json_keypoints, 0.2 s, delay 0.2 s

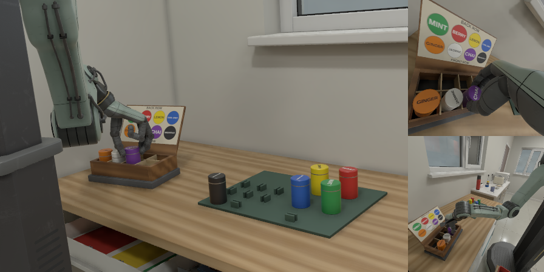R 654 279 904, 1 1 -100, 76 -65 0, 37, tips 20 26 149, 31 82 150, 9 81 150, -14 51 67. Base. Camera -542 -577 1274, 87 44 -23, 43 -90 -8
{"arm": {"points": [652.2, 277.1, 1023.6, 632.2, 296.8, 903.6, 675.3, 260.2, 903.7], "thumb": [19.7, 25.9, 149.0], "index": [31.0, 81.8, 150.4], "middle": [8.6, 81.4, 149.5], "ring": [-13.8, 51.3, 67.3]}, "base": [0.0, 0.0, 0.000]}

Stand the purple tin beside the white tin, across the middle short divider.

{"arm": {"points": [651.9, 276.7, 1009.1, 637.7, 291.8, 889.1, 669.8, 264.8, 889.2], "thumb": [22.1, 44.0, 145.6], "index": [29.3, 71.2, 147.5], "middle": [8.5, 75.2, 147.5], "ring": [-13.7, 50.5, 67.7]}}
